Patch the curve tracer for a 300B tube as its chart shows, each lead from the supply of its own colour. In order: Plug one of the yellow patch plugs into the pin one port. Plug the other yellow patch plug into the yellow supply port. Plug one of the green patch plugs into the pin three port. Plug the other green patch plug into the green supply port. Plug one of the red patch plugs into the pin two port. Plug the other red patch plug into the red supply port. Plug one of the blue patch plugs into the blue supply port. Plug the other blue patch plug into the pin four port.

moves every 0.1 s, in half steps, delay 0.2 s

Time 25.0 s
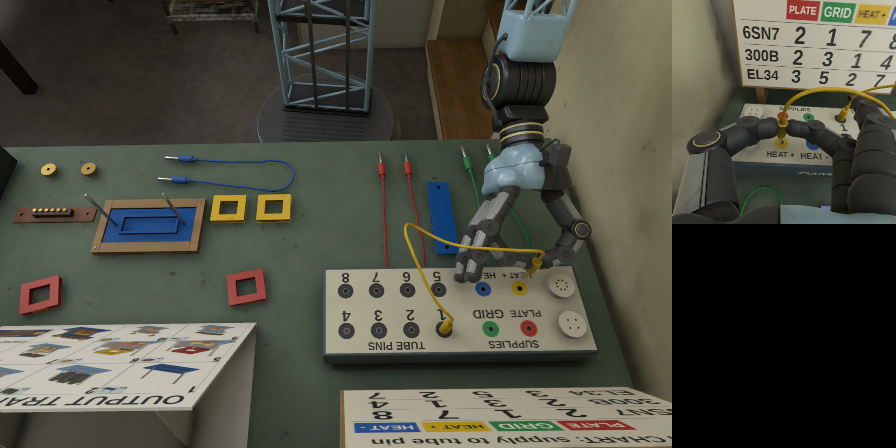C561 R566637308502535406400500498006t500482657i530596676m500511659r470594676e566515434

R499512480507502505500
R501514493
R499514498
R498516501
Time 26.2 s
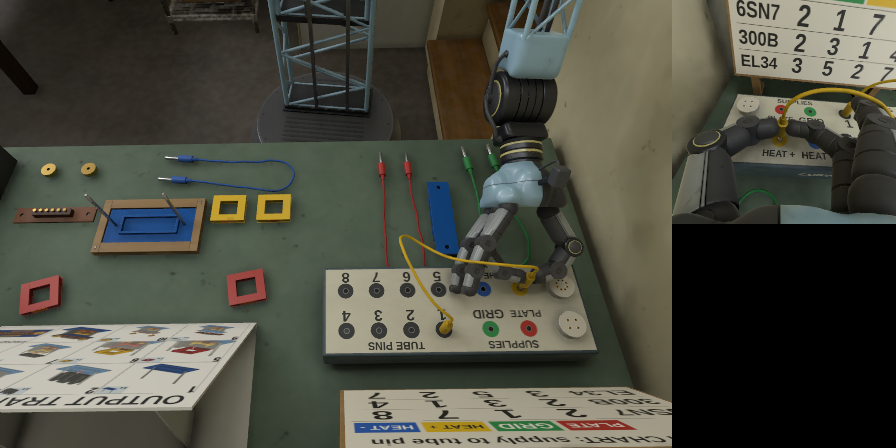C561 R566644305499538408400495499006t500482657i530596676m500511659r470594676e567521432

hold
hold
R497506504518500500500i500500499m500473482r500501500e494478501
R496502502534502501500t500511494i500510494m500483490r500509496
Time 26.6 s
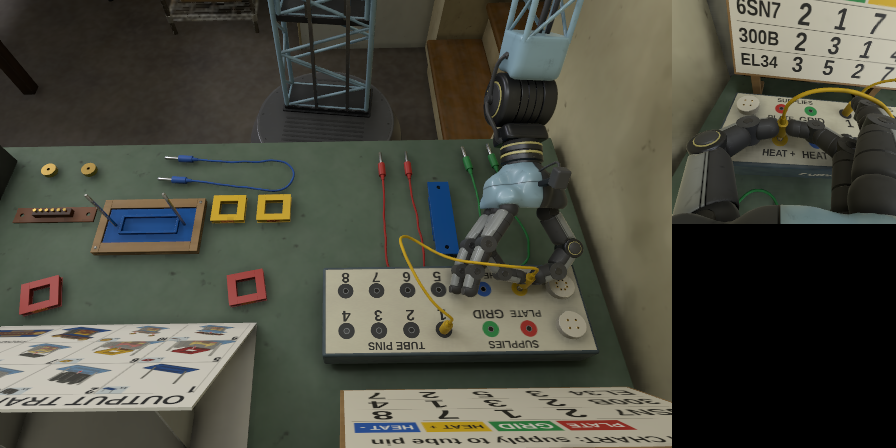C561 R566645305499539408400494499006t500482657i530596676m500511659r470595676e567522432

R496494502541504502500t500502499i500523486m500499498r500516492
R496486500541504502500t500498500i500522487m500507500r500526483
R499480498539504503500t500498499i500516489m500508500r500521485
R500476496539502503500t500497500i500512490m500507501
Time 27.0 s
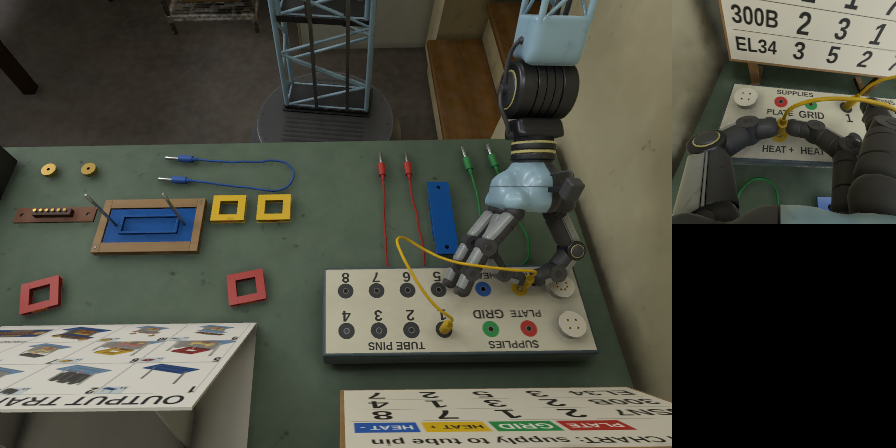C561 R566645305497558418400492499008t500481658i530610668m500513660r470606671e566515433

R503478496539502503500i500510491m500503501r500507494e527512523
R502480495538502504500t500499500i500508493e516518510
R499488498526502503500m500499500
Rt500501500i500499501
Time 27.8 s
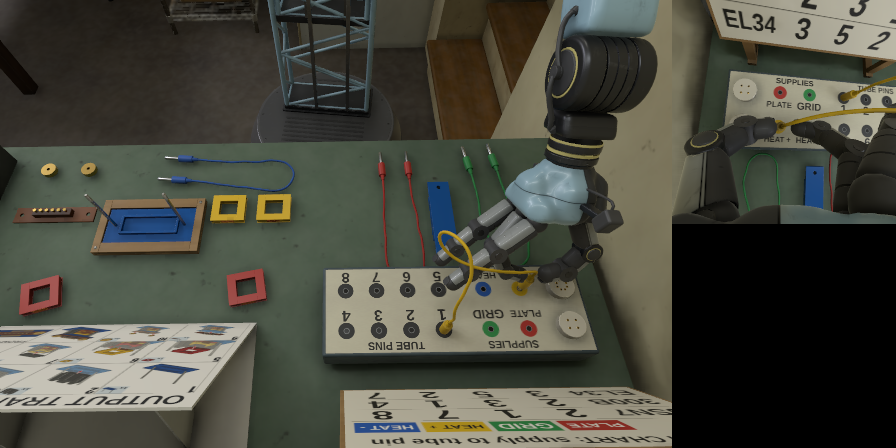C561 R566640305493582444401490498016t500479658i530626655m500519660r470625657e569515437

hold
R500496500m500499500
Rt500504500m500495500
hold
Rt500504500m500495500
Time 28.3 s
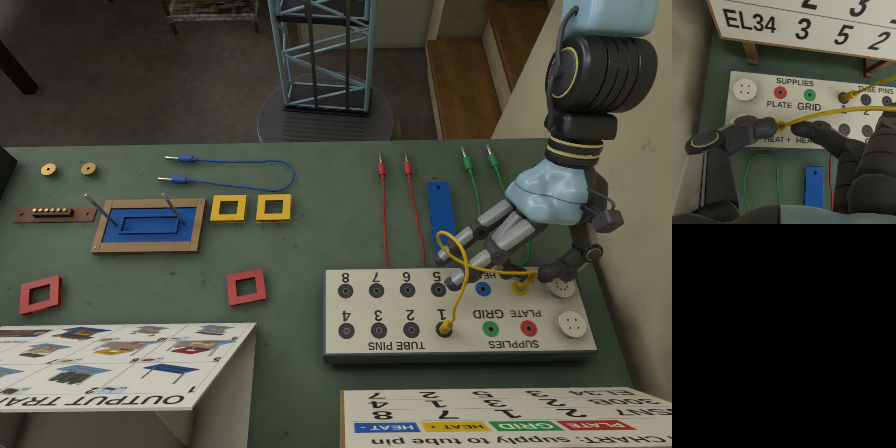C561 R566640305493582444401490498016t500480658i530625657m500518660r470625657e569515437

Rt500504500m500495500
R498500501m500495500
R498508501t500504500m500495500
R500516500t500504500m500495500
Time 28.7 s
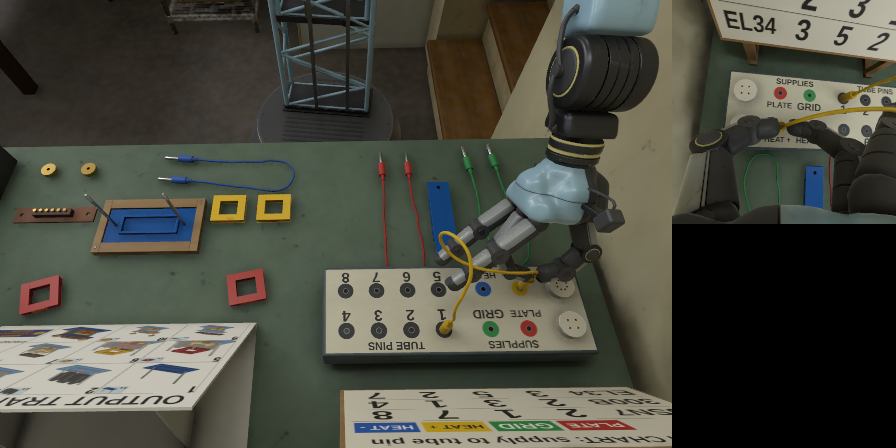C561 R566640305493582444401490498006t500484658i530625657m500513660r470625657e569515437

R499524498t500499500m500495500
R499526498t500503498i500499501m500493497r500499501
R497530499t500511493i500496504m500483489r500494505
R497534499t500518489i500492506m500474481r500493506
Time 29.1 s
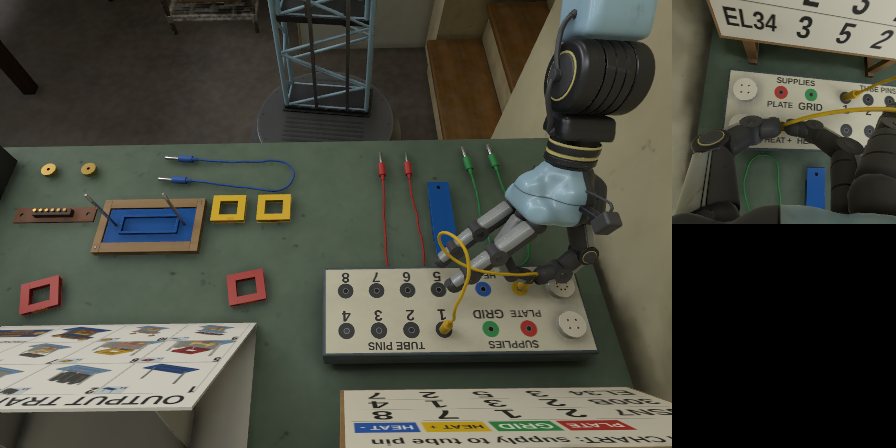C561 R566642304493582444401490498001t500485658i530625657m500510660r470625657e569516436

R496532500t500519488i500491507m500472479r500492506
Ri500492506r500492506
Ri500492506r500492506
Ri500492505r500492505
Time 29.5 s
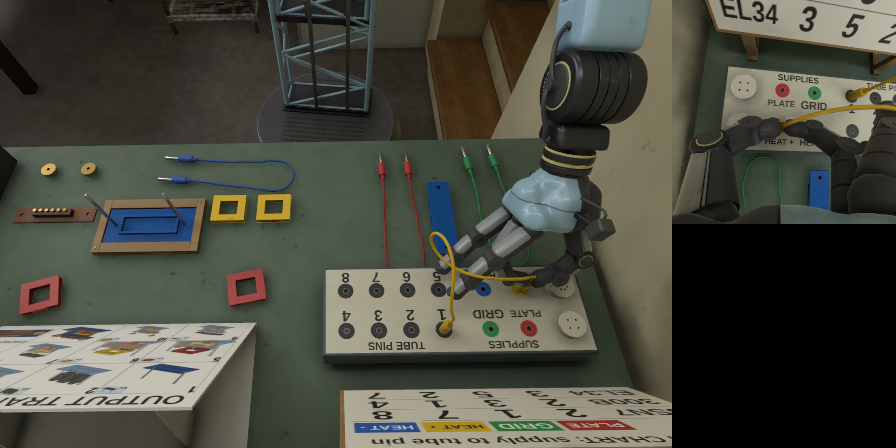C561 R566645304493582444400490498001t500485657i530617663m500509659r470618662e569518436

Ri500492505r500492505
Ri500492505r500492505
Ri500492505r500492505
R496518497i500492505r500492505
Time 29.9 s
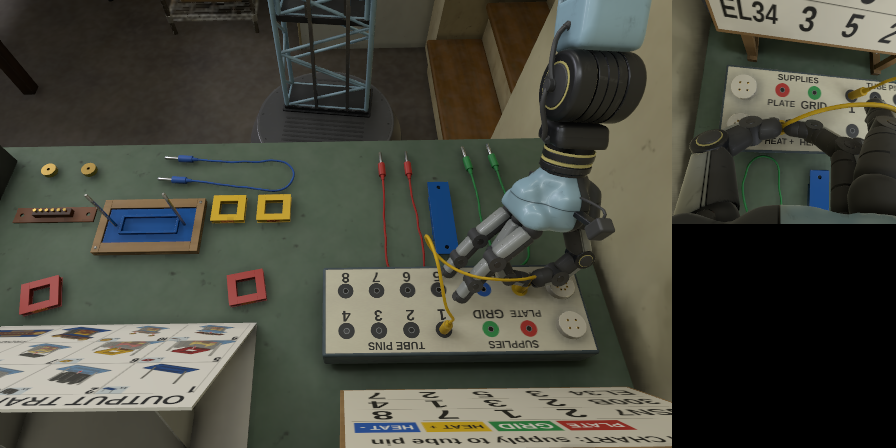C561 R566645304493582444400491498001t500485657i530608669m500509659r470608669e569518435

R496526497i500494503r500492504
R496528497
hold
Ri500497501m500471480r500497501
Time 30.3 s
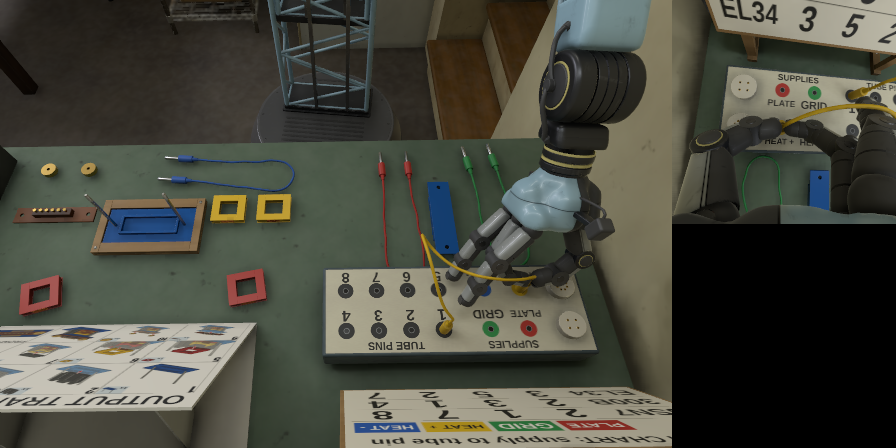C561 R566645304493582444400491498001t500485657i530600674m500510659r470601674e569518435

R495528498
hold
R496524497t500516491i500502499m500475483r500503499
R497518499t500505496i500514493m500489492r500514493
R499510498t500493501i500523486m500507499r500521488
R500504500t500488501i500522486m500514501r500516490
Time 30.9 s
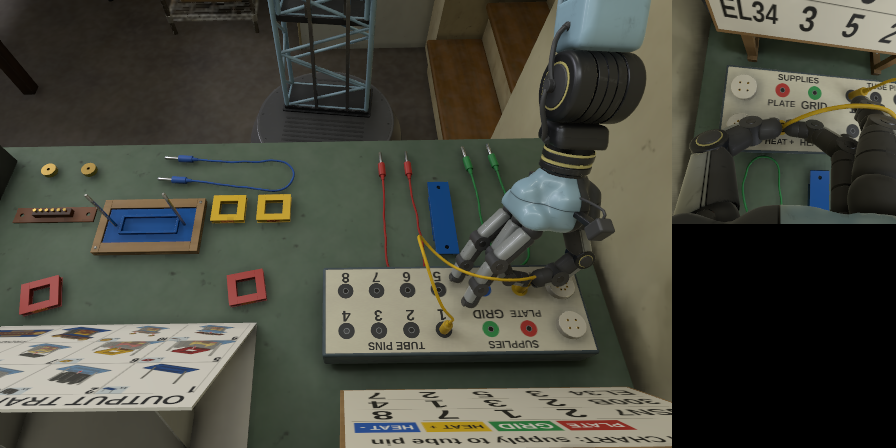C561 R566645304493582444400491498001t500485657i530596675m500510659r470596676e569518435

R502486508t500487503i500515489m500517503r500516489
R504466522t500487503i500511491m500512502r500513490
R503446538502502499500t500495501i500507493m500504501
R503438556505504497500t500499500i500506494
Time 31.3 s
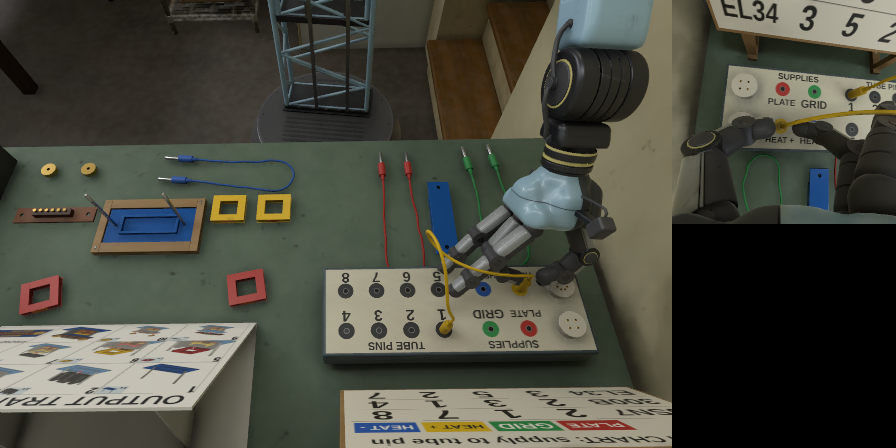C561 R567643305493583444400490498024t500476658i530621660m500523660r470619662e569517436

R497448577514512493500t500501500i500503497
R493470601528520484500i500502498m500499500
R487488615539528479500t500501500
R483498620542530477500i500503497
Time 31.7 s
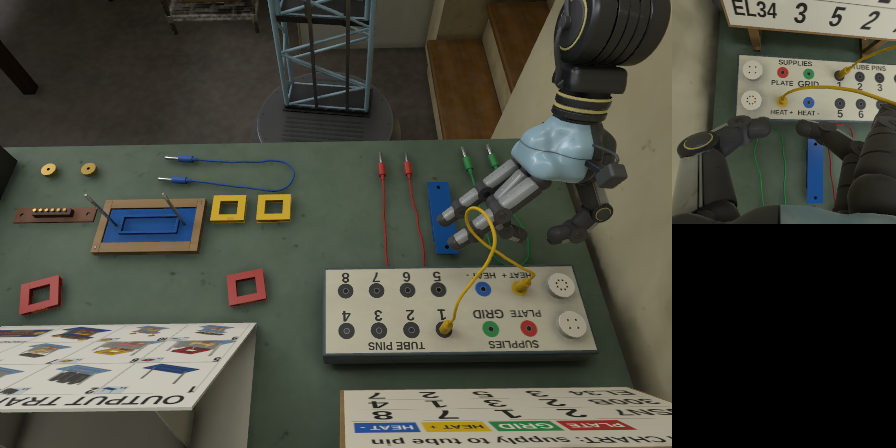C561 R567633316493585448400493502029t500473658i530623658m500525660r470625657e571503444

R483506621544532481500
R485512621545532483500
R486520618547534486500e488486497
R483526617548534488500e491498491
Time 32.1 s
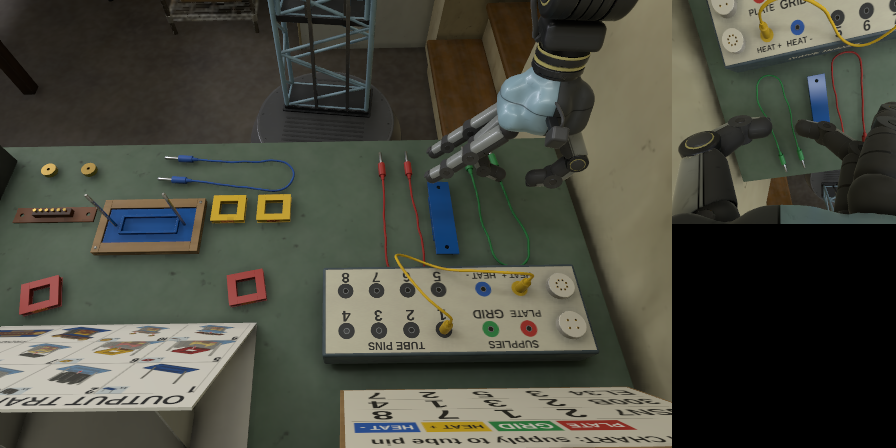C561 R564633345500597477404506526028t500473658i530623659m500524660r470625657e566489447

R484536610544530490500
R486548596539526492500
R491554569530518497500
R495554536517510498500
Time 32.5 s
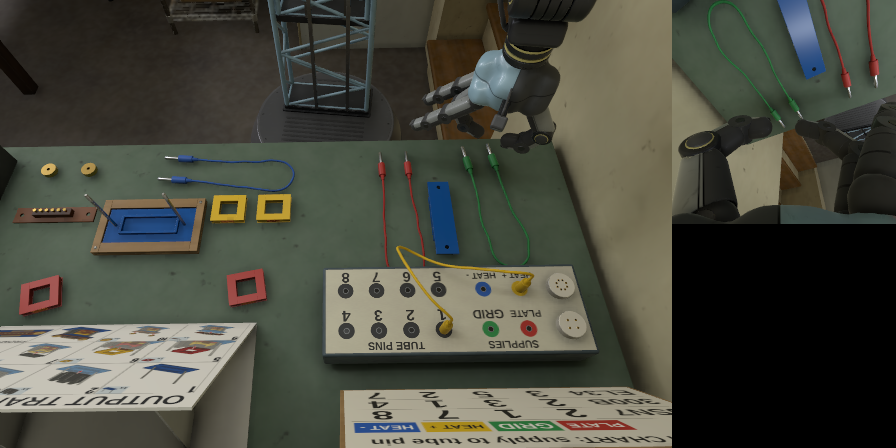C561 R561639369506600506413503549028t500473658i530623659m500524660r470625657e563487446

R499540512
R496520502
hold
hold
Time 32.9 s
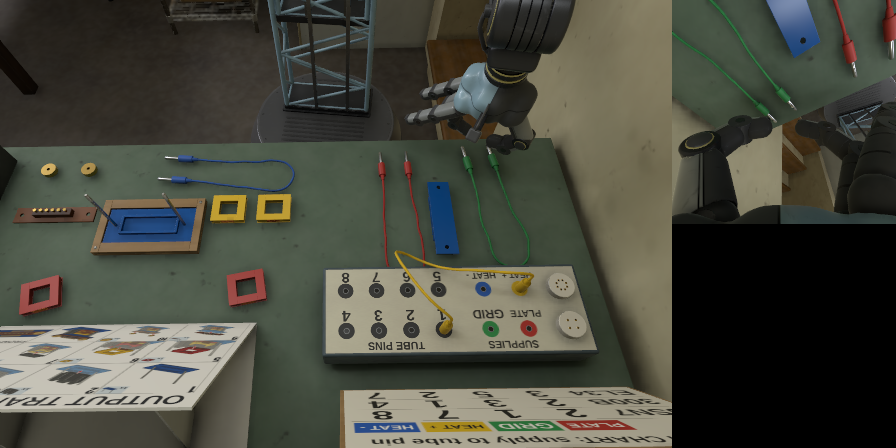C561 R561649376508598515416498555027t500473658i530623659m500524660r470625657e563493442

hold
R499518498518502496500
R498542496536502491500
R496570491538502491500
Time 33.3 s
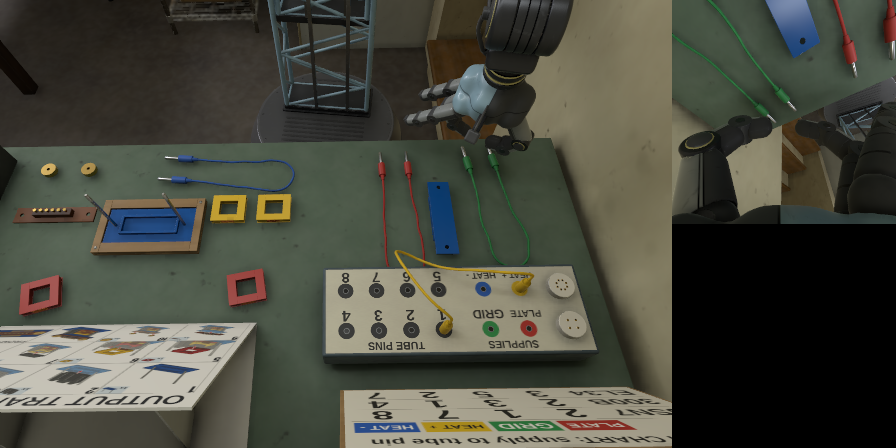C561 R561649377509598517416498555027t500473658i530623659m500524660r470625657e563493441

R495582494531502490500e470608428
R498572501519502493500
R498552501
R500528500
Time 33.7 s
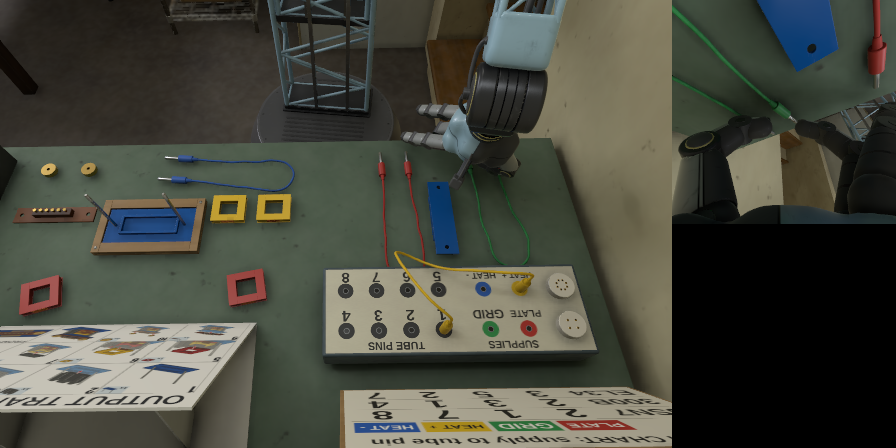C561 R560663376514591540417489554027t500473658i530623659m500524660r470625657e557512427

Rt500500501
hold
hold
Rt500498503
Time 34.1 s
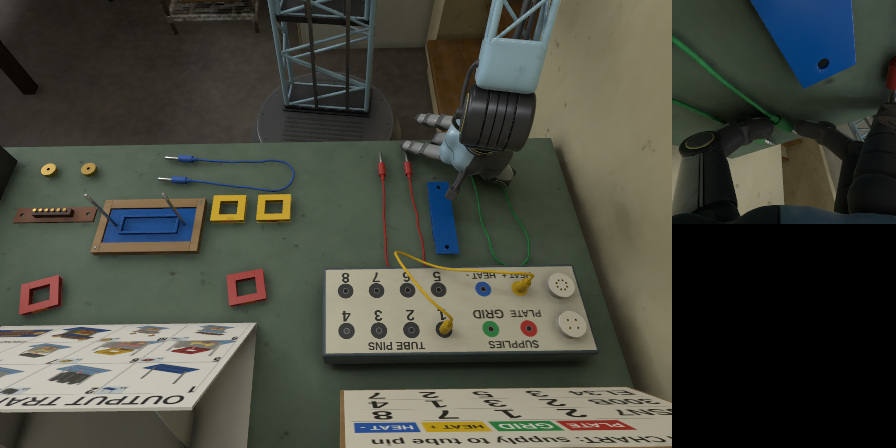C561 R561667376516590540417490554026t500475656i530623659m500524660r470625657e556518424

hold
Rt500500502i500502498m500497500
Rt500503502m500495500
Rm500495500
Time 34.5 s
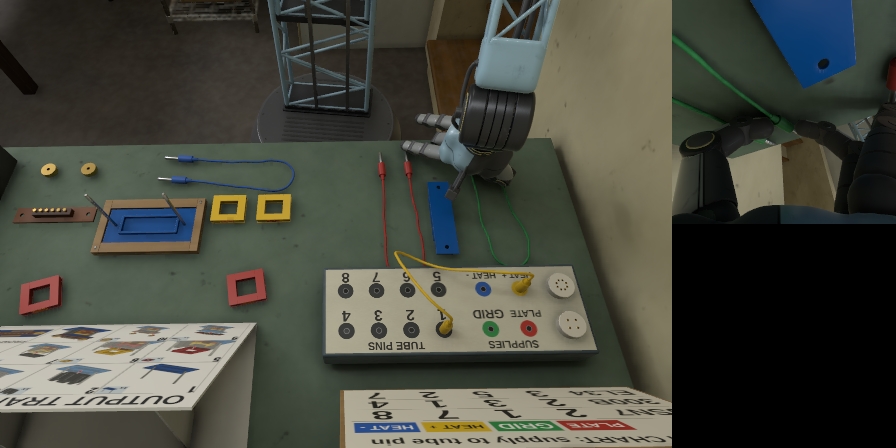C561 R561667376516590540417491554026t500475656i530623659m500524660r470625657e556518424

Rm500495500
Rt500499501m500497499
Rt500506498i500500499m500487493r500497502
Rt500514493i500497503m500476485r500494506
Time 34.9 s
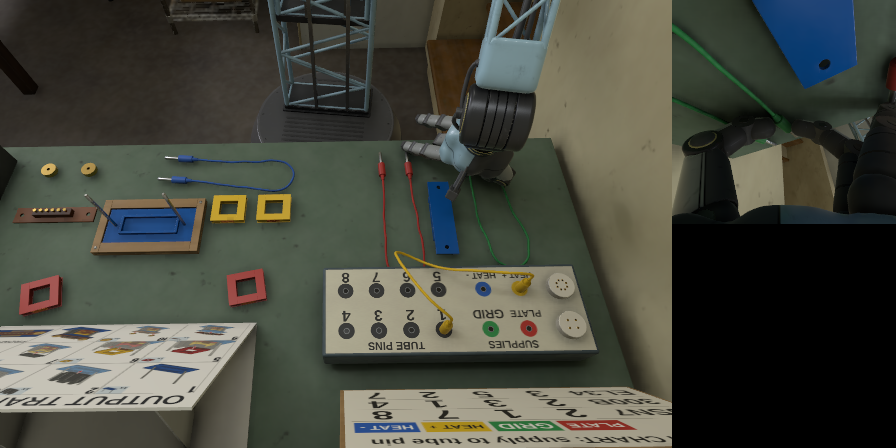C561 R561667376516590540417491555018t500477657i530622660m500519660r470625657e556518424

Rt500517492i500493505m500474483r500492506
Ri500492506m500480488r500492506
R497506504t500517491i500492506m500478487r500492506
Rt500518490i500492506m500477487r500492505
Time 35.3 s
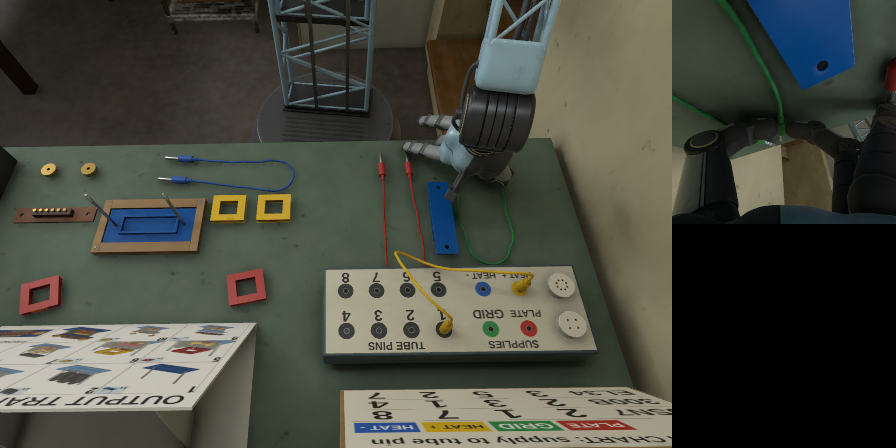C561 R561667376515590540417490555008t500480656i530619662m500511656r470618662e556518424

Rt500518490r500492505
Rt500518490i500492506m500476485r500492505
Rm500475484r500492505
Ri500492506m500474483r500492505
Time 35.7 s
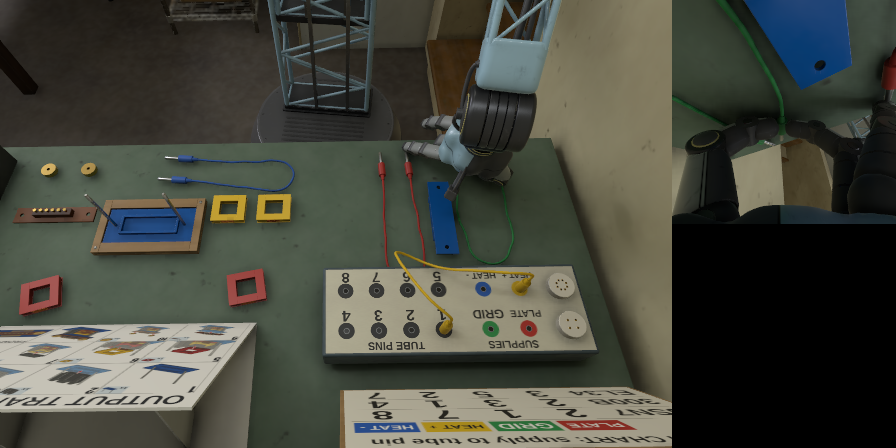C561 R560667376515590541417489555007t500482656i530616664m500512658r470608669e556518424

Rr500491504
Rr500493504
hold
hold
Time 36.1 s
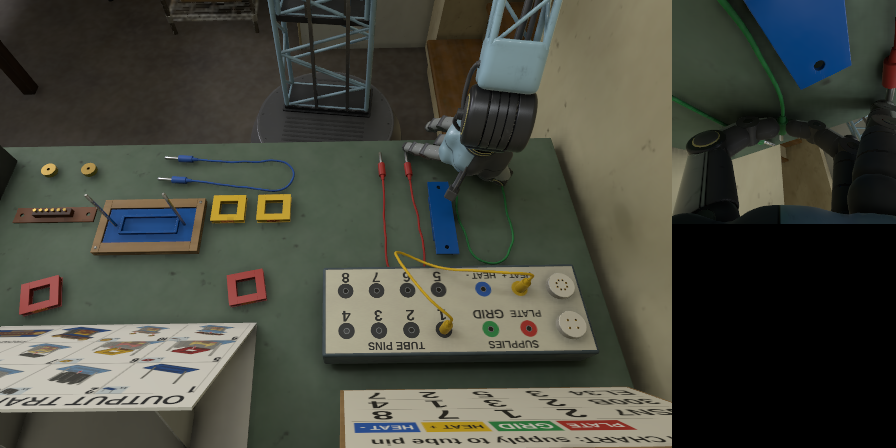C561 R560667376514590541417489554007t500482657i530615665m500512659r470598674e556518424

hold
R501486502
R500462500
R502432486495500498500
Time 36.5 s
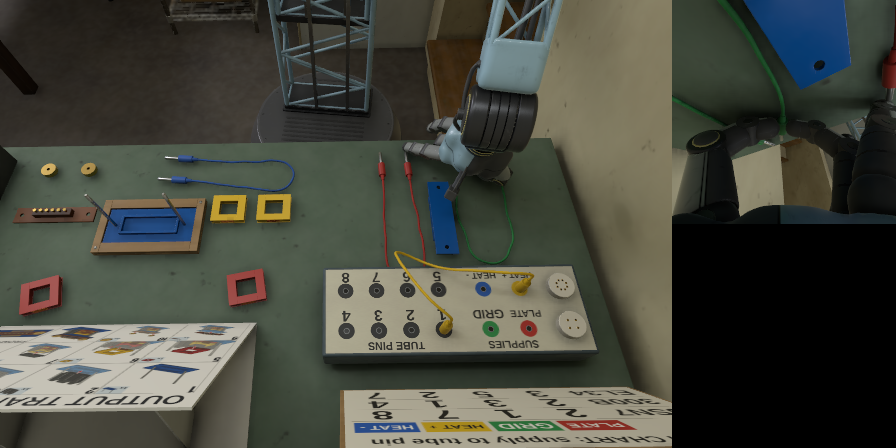C561 R560667376514590541417488554006t500482657i530615665m500512659r470596676e556518424

R504414467490498498500t500514491i500497502m500478485r500499500
R507420437486496498500t500511493i500496503m500483489r500496501
R507438410479494499500t500508496m500488493e495480504
R510448397478492500500t500507496i500498501m500489493r500497501
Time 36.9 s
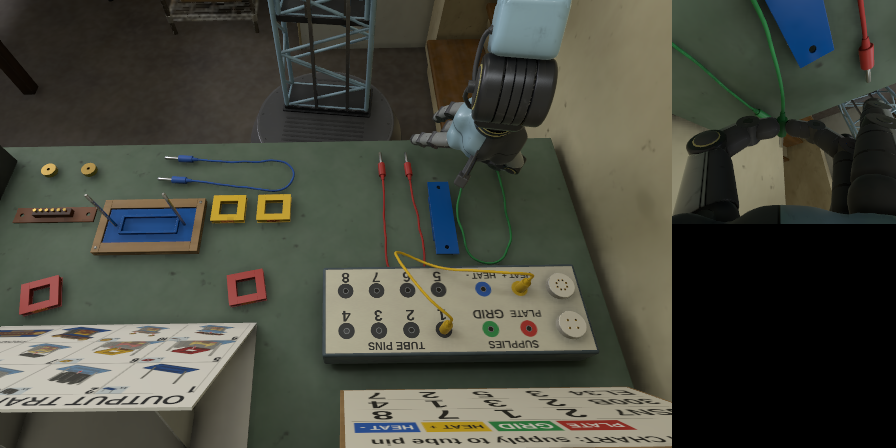C561 R561653371515592537416492554006t500482657i530608670m500512659r470595676e555508427

R513448398476492501500t500509494i500502499m500486491r500501500
R510446397475494499500t500509495i500503498r500501500
R510448397475494499500t500509494i500504497
R510448397473494500500t500511493i500504497m500483489r500501499
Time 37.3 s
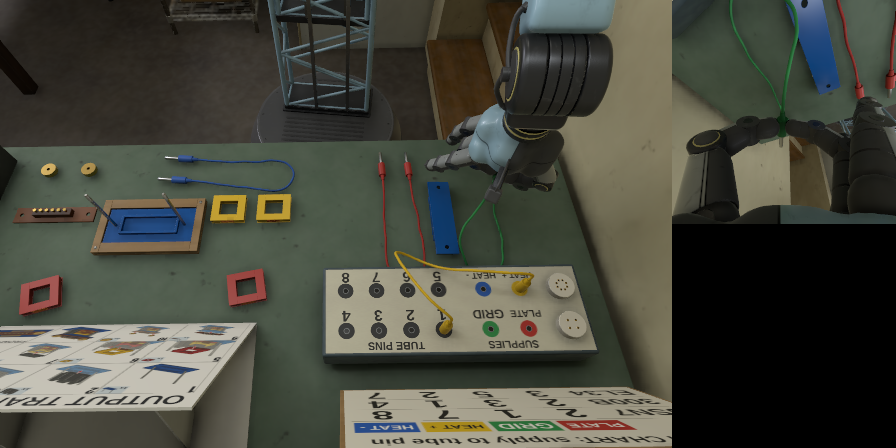C561 R563641349513597522414501550006t500482657i530603673m500512659r470593677e554505427

R512450396474492501500t500513492m500480487e496506497
R510448397474492501500t500515491m500478485e496512491
R508450398474494501500t500516489m500475482e492514488
R500452400470492501500t500517488m500474481e492506493
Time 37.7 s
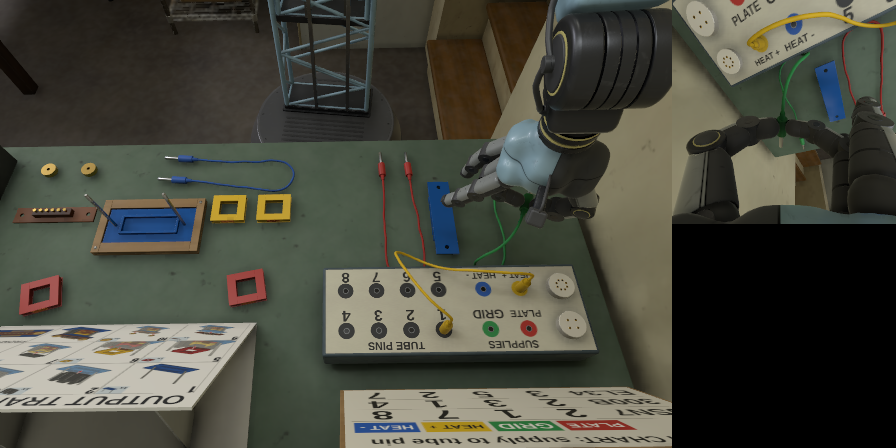C561 R565630327512599505411509544006t500482657i530602674m500512659r470593677e552506425

R486458407463490502500t500520488m500472480
R461474432458488505500e506468517
R434490461453488508500e511444532
R423498479453488508500e500434531
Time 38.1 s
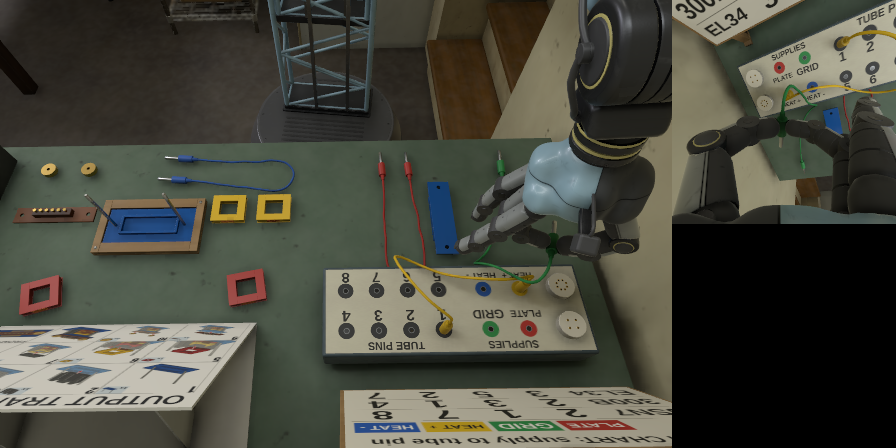C561 R564621306511598484408516535006t500483658i530602674m500512659r470594676e550507423

R432500488461492508500e485442519
R445504491470494508500e477456507
R454504491473494509500
R456504492475494508500
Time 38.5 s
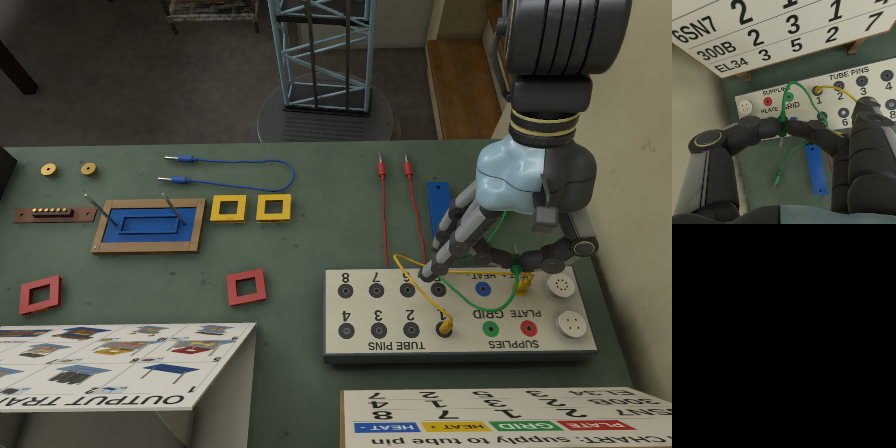C561 R550620301509590457405520522006t500483658i530602674m500512660r470594676e549496428

R454504493476496505500
R461506492480496505500
R469504495485498505500
R476504496487498504500
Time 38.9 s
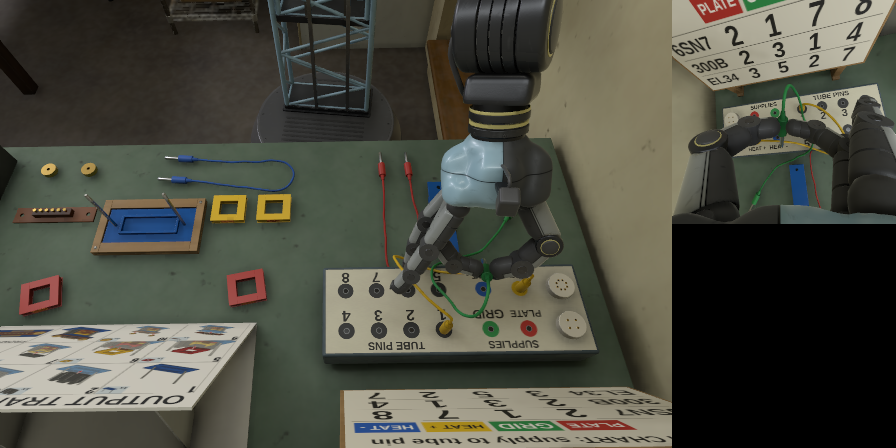C561 R541621299506581442403518515006t500483658i530602674m500512660r470594676e538488425

R476502496487498504500
R472500493486496503500
R477500493486496503500e409500473
R479502493487496502500
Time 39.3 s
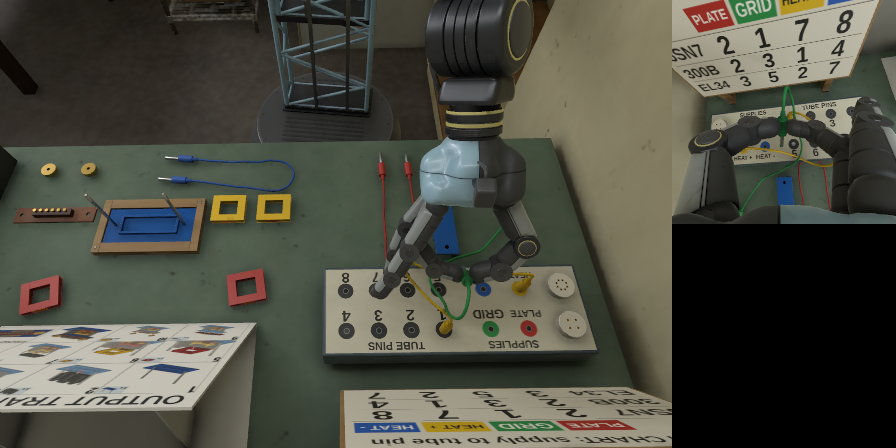C561 R535621297504575434402515511006t500483658i530602674m500512660r470594676e518483419

R479504494488496503500
R475506494487498504500
R467506492482498504500
R447510488471494510500
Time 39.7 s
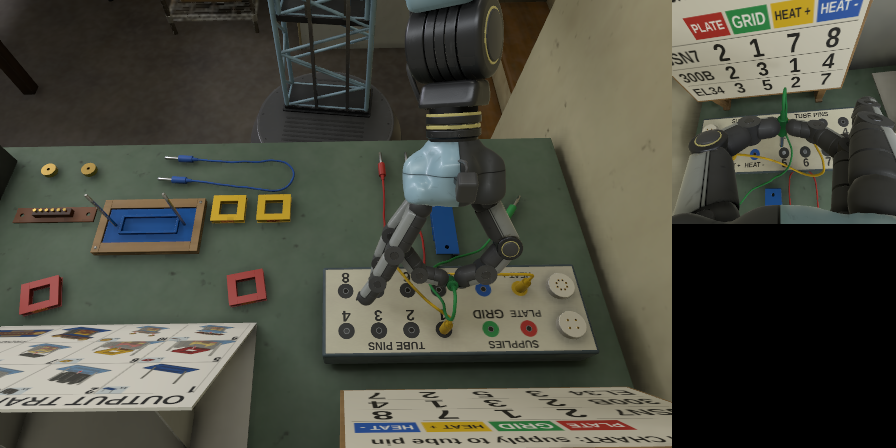C561 R531622296504569427401513507006t500483658i530602674m500512660r470594676e503484414

R425516483460494515500
R422528480458494514500
R437550484461494512500e458588460
R455562491471496510500
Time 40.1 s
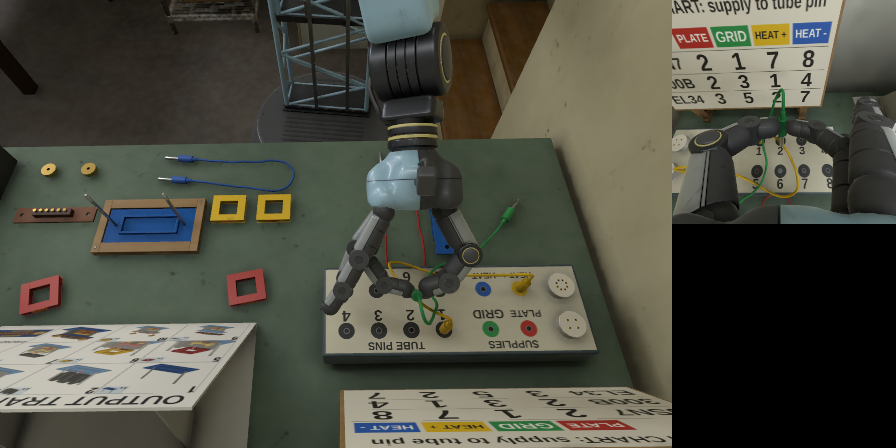C561 R518624293501551414400506502006t500483658i530602674m500512660r470594676e489490409

R476562496485498505500
R491544500
Rt500517488i500505497m500475483r500499501
R501506502t500514492i500503498m500478487r500495502
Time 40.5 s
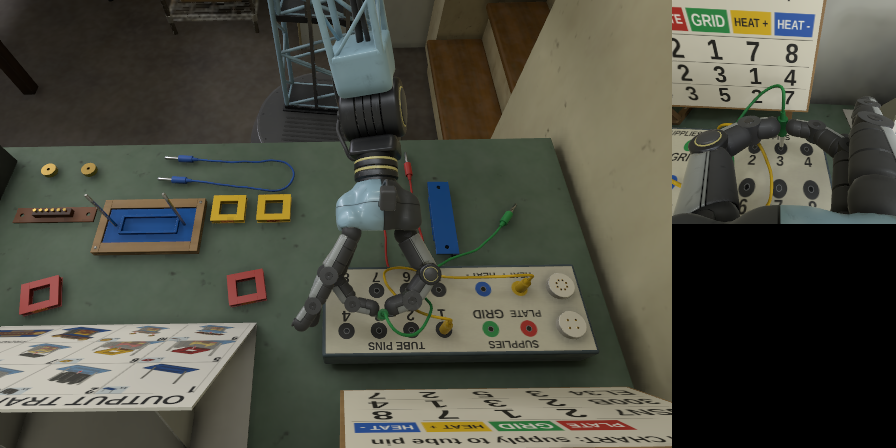C561 R511635291502537407400500498006t500483658i530602674m500512660r470594676e482506402

Rt500511494m500483491
R500500500t500510495i500503498m500484492r500498501
R501502497496500500500i500505497m500484491r500502499
R503504496485502501500
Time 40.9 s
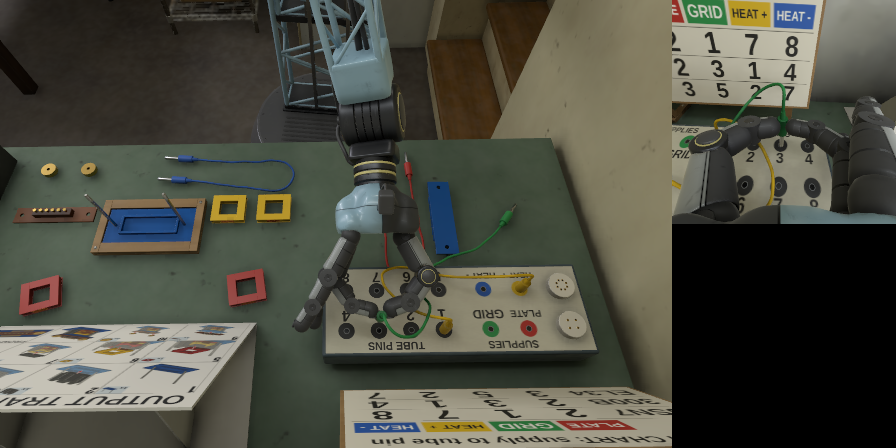C561 R511637291502537407400500498006t500483659i530601674m500512661r470590678e482509402

R502510495477502502500t500512493m500482489r500503499
R503516496477502502500i500503498
R499518498483500502500t500514492m500480487r500502499
R500518500t500515490m500477485
